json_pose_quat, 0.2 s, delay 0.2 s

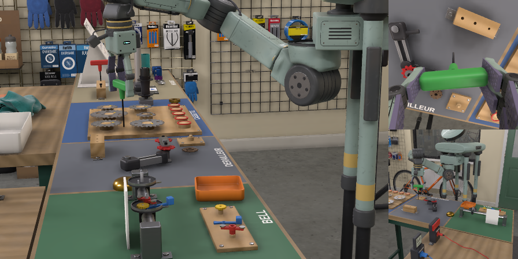R 704 92 178, -1 -5 -100, 57 -82 4, 74. Base. Camera 309 1680 452, 13 -96 -23, -99 -13 -1
{"arm": {"position": [0.704, 0.092, 0.178], "rotation": [0.025, 0.954, 0.299, -0.011], "gripper": 0.074}, "base": [0.000, 0.000, 0.000]}

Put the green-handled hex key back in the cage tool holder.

{"arm": {"position": [0.776, 0.064, 0.170], "rotation": [0.046, 0.987, 0.155, -0.001], "gripper": 0.064}}
